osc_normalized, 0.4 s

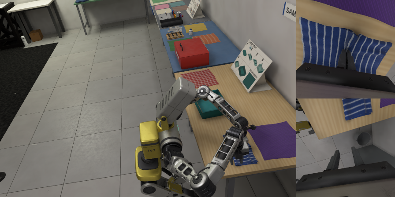R 366 -278 963, 9 0 -100, 100 -3 9, 36. L 479 -70 816, 7 1 -100, 0 -100 -1, 3. Base. Camera 12 -1025 2006, -4 80 -59, 99 -7 -15

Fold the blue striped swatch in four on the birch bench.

[0.000, 0.000, 0.000, 0.000, 0.000, 0.000, 0.34, 0.000, -0.001, 0.161, 0.000, 0.000, 0.000, 0.90, 0.000, 0.000, 0.000]
